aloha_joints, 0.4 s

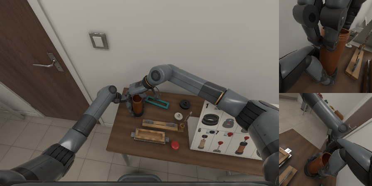R joints 46 40 -55 86 -98 56 138, 502 17 139, 3 -2 -100, 14 99 -1, 46, tips 16 11 124, 26 72 125, 6 75 125, -13 42 57. L joints 19 14 -22 77 69 -65 -15, 515 9 23, -43 -51 -74, -76 65 -1, 63, tips 17 -1 124, 26 -79 125, 6 -83 125, -14 -43 56. Torso joints 801. Base. Head 0 53. Camera 124 -1 698, 61 0 -79, 0 -100 0
[0.326, 0.239, -0.384, 1.351, 1.210, -1.132, -0.262, 0.66, 0.017, -0.001, 0.124, 0.026, -0.079, 0.125, 0.006, -0.083, 0.125, -0.014, -0.043, 0.056, 0.797, 0.690, -0.961, 1.501, -1.708, 0.977, 2.400, 0.48, 0.016, 0.011, 0.124, 0.026, 0.072, 0.125, 0.006, 0.075, 0.125, -0.013, 0.042, 0.057, 0.801, 0.000, 0.000, 0.000, 0.001, 0.919]

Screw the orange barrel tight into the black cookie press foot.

[0.326, 0.237, -0.384, 1.345, 1.211, -1.127, -0.267, 0.51, 0.017, -0.022, 0.124, 0.026, -0.069, 0.124, 0.006, -0.073, 0.123, -0.013, -0.043, 0.057, 0.704, 0.680, -0.862, 1.630, -2.032, 0.966, 2.854, 0.33, 0.019, 0.034, 0.121, 0.025, 0.060, 0.122, 0.006, 0.063, 0.121, -0.013, 0.041, 0.057, 0.801, 0.000, 0.000, 0.000, 0.000, 0.918]
